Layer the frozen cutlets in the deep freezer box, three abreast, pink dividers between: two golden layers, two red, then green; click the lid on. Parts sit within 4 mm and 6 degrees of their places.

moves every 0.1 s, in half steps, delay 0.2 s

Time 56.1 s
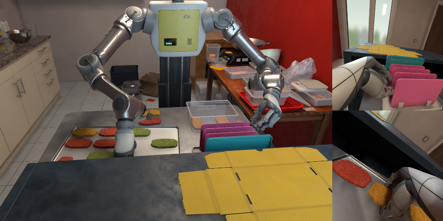C529 R467649408500600498499498400056t512513634i526586636m507586635r489543567e412586504 L586624443434568468473519594015t516465634i526434635m506434636r489457571e642609567

R503448507498498501500t500509500r500501498e487470491
R507436515500494500500
R515440524500490500500
R521444530500486500500t501509499i499496500r500501498
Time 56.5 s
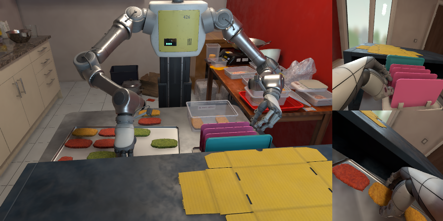C529 R467642408500600498501498400056t513513634i526585635m507586635r489544564e410582504 L586624443434568468473519594015t516465634i526434635m506434636r489457571e642610567

R530458541502478499500
R537468551502472499500
R545478563500468500500
R551480571500464500500
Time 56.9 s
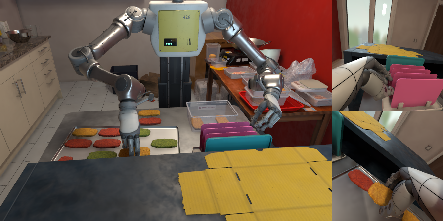C529 R473632415500600498514498401056t513514634i526586635m507586635r489545562e405577504 L586624443434568468473519594015t516465634i526434635m506434636r489457571e642610567

R553482577502462499500e483484506
R556482578502460499500e487480501
R558482577502460499500
R555482576502460499500
